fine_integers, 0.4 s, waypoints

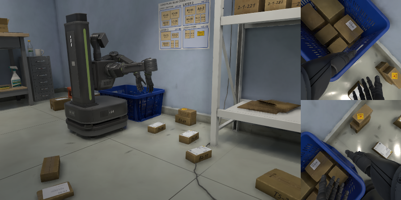R 424 -191 350, 14 82 -56, 18 -57 -80, 31, tips 58 74 73, 27 114 88, 5 122 93, -18 114 89, -40 96 78. L 426 -175 350, 15 -81 -56, -17 -58 79, 31, tips 58 -74 73, 27 -113 89, 5 -122 93, -18 -114 89, -40 -96 77. Base. Camera -990 -1640 673, 69 69 -22, 70 -71 -3
42438,-19122,34993,-21690,-1141,-2573,3113,5771,7387,7305,2745,11350,8827,488,12169,9340,-1781,11439,8909,-3961,9609,7786,42571,-17457,34978,21796,-978,2648,3106,5783,-7378,7305,2729,-11334,8879,506,-12153,9342,-1806,-11449,8909,-3960,-9623,7744,0,0,0

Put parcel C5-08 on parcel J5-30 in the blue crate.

41051,-20381,35128,-21564,-1044,-2353,3115,5778,7395,7323,2740,11354,8822,487,12179,9331,-1776,11447,8902,-3955,9607,7790,41230,-19392,35276,21579,-933,2417,3108,5788,-7380,7311,2731,-11310,8894,504,-12168,9271,-1849,-11419,8901,-3912,-9581,7716,-2,-1,0
